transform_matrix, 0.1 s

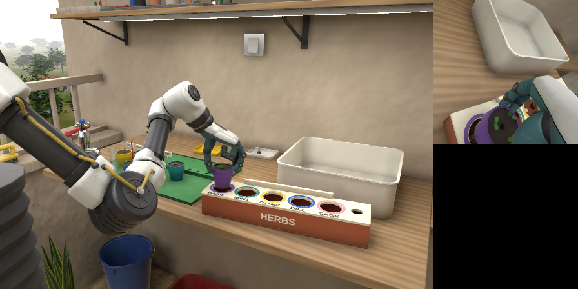R 439 -486 127, 0 0 -100, 56 -83 0, 52, tips 15 12 124, 24 78 125, 7 79 125, -10 43 56, -22 41 51. Base. Camera -394 -735 479, 90 29 -31, 30 -95 -1
matrix: 0.827 0.562 0.001 0.439 0.562 -0.827 -0.003 -0.486 -0.001 0.003 -1.000 0.127; gripper: 0.052; thumb: 0.015 0.012 0.124; index: 0.024 0.078 0.125; middle: 0.007 0.079 0.125; ring: -0.010 0.043 0.056; little: -0.022 0.041 0.051
base: 0.000 0.000 0.000

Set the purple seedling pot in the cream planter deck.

matrix: 0.828 0.561 -0.005 0.439 0.561 -0.828 -0.004 -0.485 -0.006 0.000 -1.000 0.114; gripper: 0.037; thumb: 0.016 0.021 0.124; index: 0.023 0.073 0.125; middle: 0.007 0.075 0.124; ring: -0.011 0.043 0.055; little: -0.021 0.041 0.051
